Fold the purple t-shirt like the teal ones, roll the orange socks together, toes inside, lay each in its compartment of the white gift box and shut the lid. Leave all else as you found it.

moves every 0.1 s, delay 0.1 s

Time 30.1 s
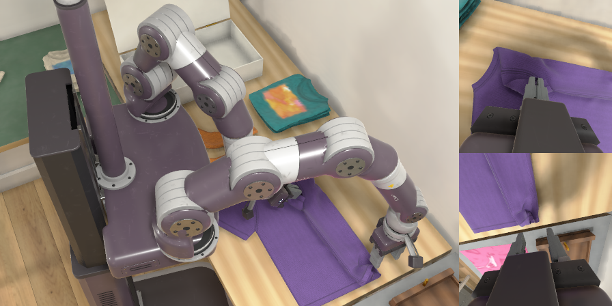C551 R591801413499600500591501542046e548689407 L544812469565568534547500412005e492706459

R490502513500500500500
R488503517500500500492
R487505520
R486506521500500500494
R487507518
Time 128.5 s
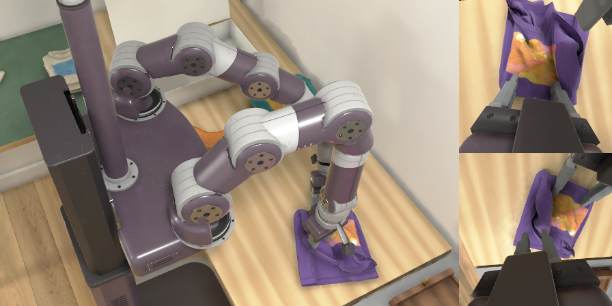C551 R554803427496599512582497557027e547677417 L566819452505584446400500491069e515721486

R503504495495486497500
R503504495495488497500
R502504496495490497500
R502504497496491498500
R501504498498494498500
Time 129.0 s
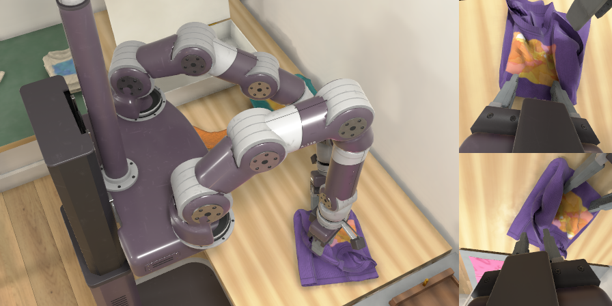C551 R556806424499600501565500576032e548680421 L566819452505584446400500491069e515721486

R500505498499496499503
R499506499
R499508500
R499510500
R498512500
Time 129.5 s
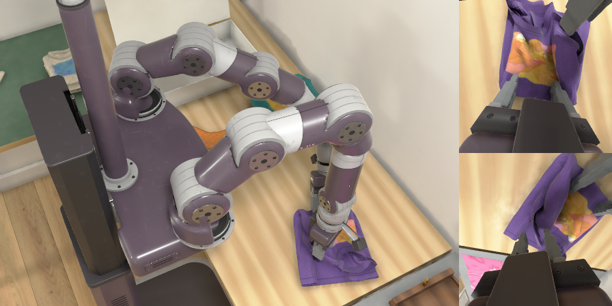C551 R556810424499600500563500578035e548683421 L566819452505584446400500491069e515721486

R499507500500500499500
R499502500
hold
hold
hold
R499501500
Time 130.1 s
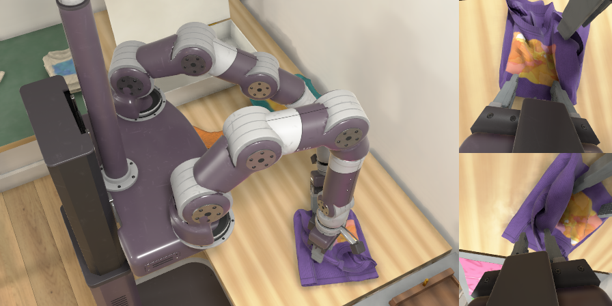C551 R556813424500600500563500578035e547686421 L566819452505584446400500491069e515721486

R498503500
R498506500
R498508499
R498509499
R498509499
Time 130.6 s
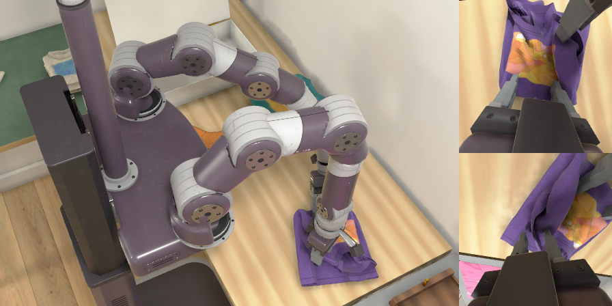C551 R556817423500600500563500578035e547690420 L566819452505584446400500491069e515721486

R498507500
R499505500
R499502500
hold
hold
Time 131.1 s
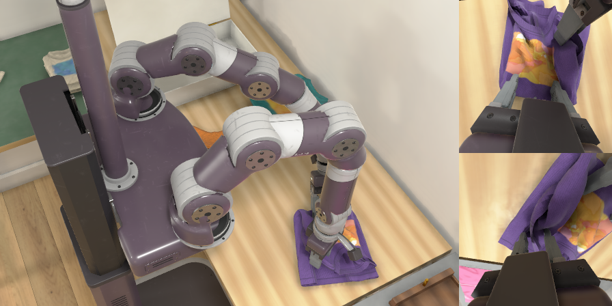C551 R556819423500600500563500578035e547693420 L566819452505584446400500491069e515721486

R499499500500500500489
hold
hold
hold
R499499501500500500490
hold
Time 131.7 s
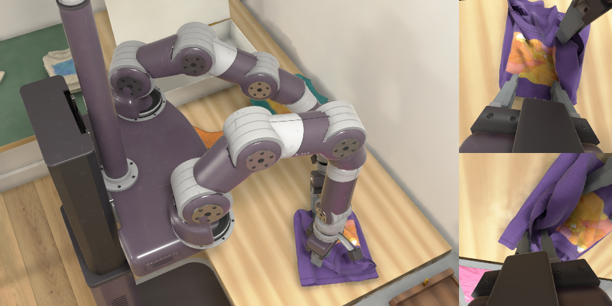C551 R556819423500600500563500578024e547693420 L566819452505584446400500491069e515721486

hold
hold
R499499500500500500493
R499499501500500500493
R499500501500500500495
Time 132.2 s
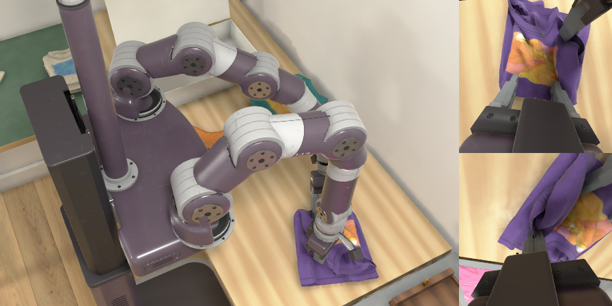C551 R556819423500600500563500578004e547693420 L566819452505584446400500491069e515721486

hold
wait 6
R499498500
hold
R499499500
hold
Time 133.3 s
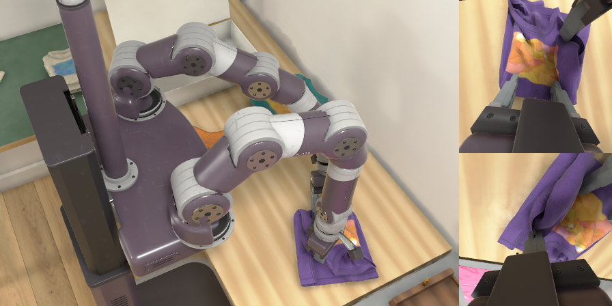C551 R556819423500600500563500578002e548692421 L566819452505584446400500491069e515721486

hold
R498498500500500499500
R497497499501499498500
R496496498503499497500
R496495497505499497500
R496494497506498496500
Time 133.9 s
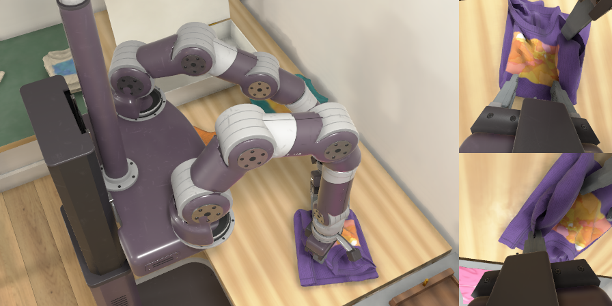C551 R556818423503600503562496579002e543692418 L566819452505584446400500491069e515721486

R495494497506498495500
R494495497506498495500
R494497496506497496500
R494498496506497496500
R494499496506497496500e483505488
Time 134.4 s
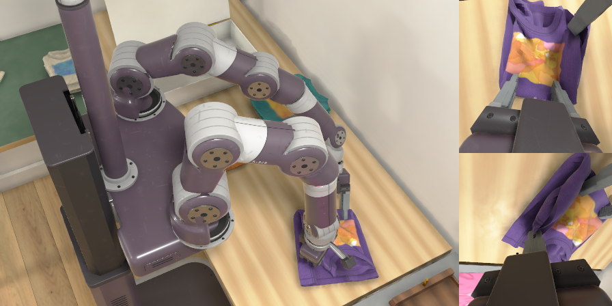C551 R553816421510598515557482580002e529693410 L566819452505584446400500491069e515721486

R493499496507497496500
R494499496507497495500e497502486
R495499495507497494500
R494499494507496494500
R493499494508496494500
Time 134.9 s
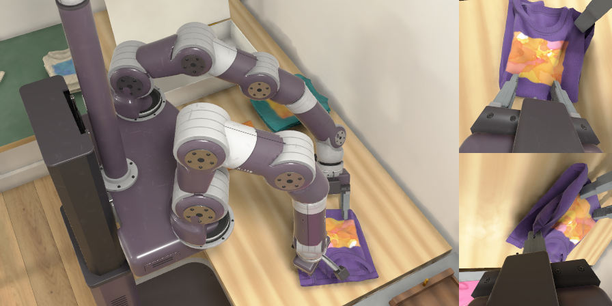C551 R551816418517595528551467580002e524694403 L566819452505584446400500491069e515721486

R492498494509496495500
R492499494508495495500
R492499495508495495500
R493499495508496496500
R493499495508497497500
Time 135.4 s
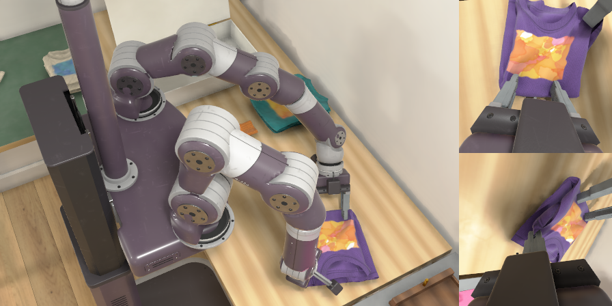C551 R547816415523587543541451577002e524697393 L566819451505584446400500491069e515721486

R494499495507497497500
R495499495506497496500
R495499496505497497500
R495499497504497498500
R496499498
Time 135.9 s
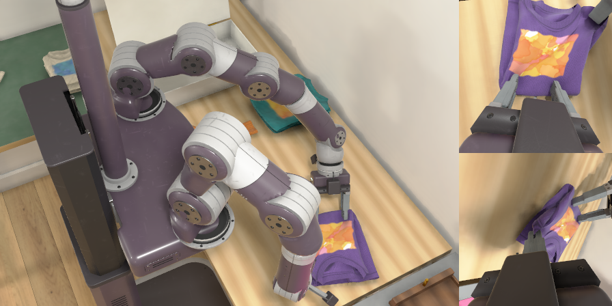C551 R545816412525580555533440573002e524701383 L566819451505584446400500491069e515721486

R497499499502499499500
R498499500
hold
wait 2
R500500500
R501502501
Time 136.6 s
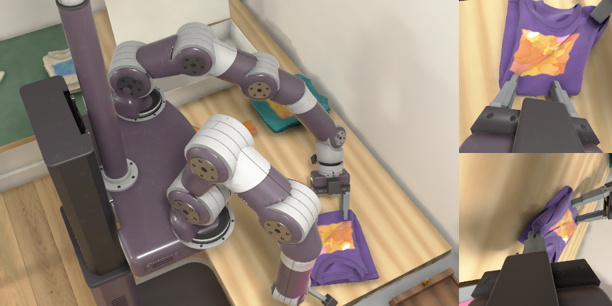C551 R544816412525579557532438572002e523702382 L566819451505584446400500491069e515721486

R501503501e505503498
R501502500500500500511e507502497
Re505501497
hold
Re502499499
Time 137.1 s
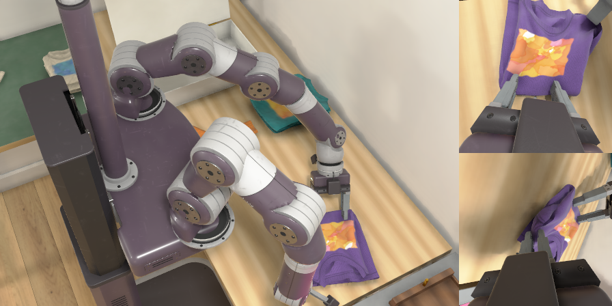C551 R545817412524579557532438572013e526703381 L566819451505584446400500491069e515721486

R499499501
hold
hold
hold
R499499500499500500505
hold
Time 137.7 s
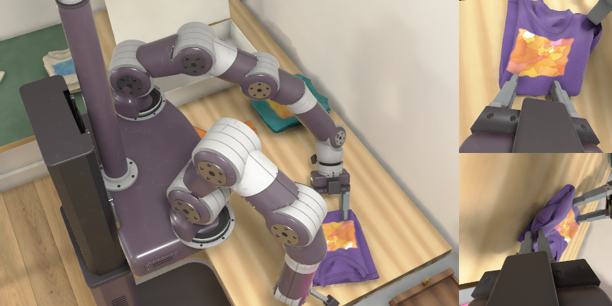C551 R545817412524579557532438572013e526703381 L566819452505584446400500491069e515721486

R499498501
Re504499496
R499499501500500499504
R499499500
R498498500
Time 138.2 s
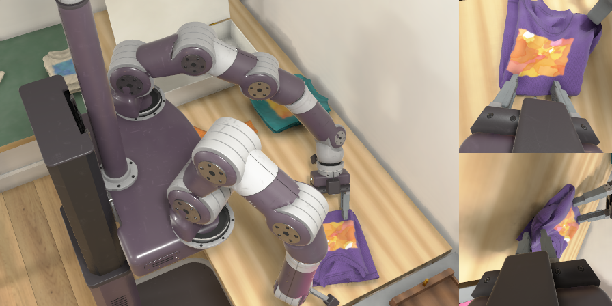C551 R545817412525579556532439572022e527702381 L566819452505584446400500491069e515721486

R498496499 L499498501
R497493497 L499495502
R496490494 L499492504
R495488492 L499489505
R495487492 L499485507
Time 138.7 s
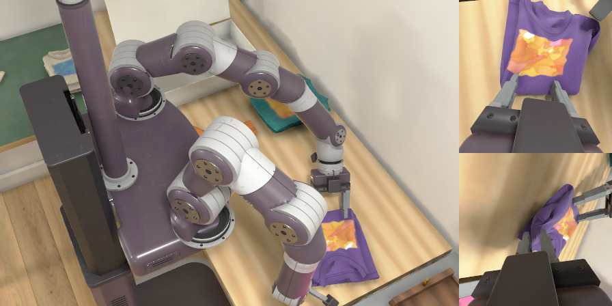C551 R545814411525579556531439572022e525700380 L566818452505584446400500491069e515719487

R496487492 L499484508
R496490494 L499484509
R497493496 L498484509
R499495499500501501500 L497485509
R500496502498502501500 L497487508
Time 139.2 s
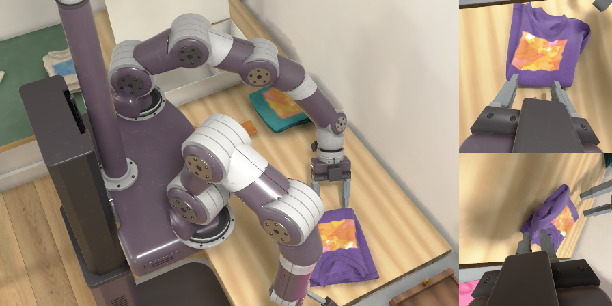C551 R543809407525579556531439572022e523695377 L565810456505584446400500490069e514712489

R502496504496503501500 L495489509500499500500
R503496506494505501500 L494490510500498500500
R505495508492507502500 L493490511501497500500
R506494509491509501503 L493490512502495501500
R506492511491510501500 L492490513502493501500
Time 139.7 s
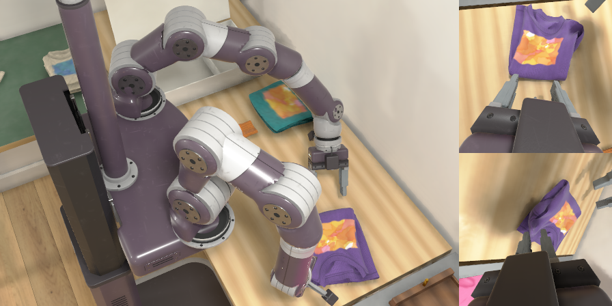C551 R545807409527584547539446574022e522690384 L563804461507584447401500488069e512706492

R507491511491511500500 L490491514503492501500
R507491511491512499500 L489490515504491501500
R507491512492512499500 L489490516504489501497
R508491512493513499500 L488491517504487501500
R508491512494513498500 L487491517504487502500
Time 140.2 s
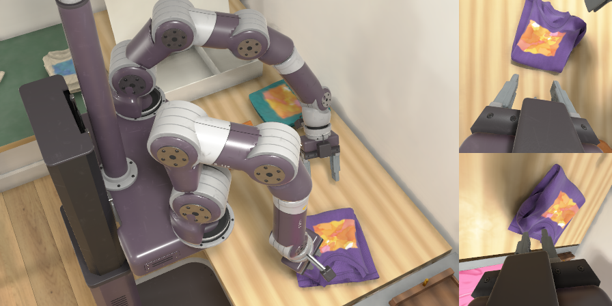C551 R549803415535590527554458573025e516683401 L559800469514587453404500472066e507696494

R507491512496513497500 L487490518505486502500
R507491511498512498503 L487490518505485502497
R506491510500512499500 L486491519505484503500
R506491510502511499500 L486492519505483503500
R505492509504510500500 L486492519505483504500
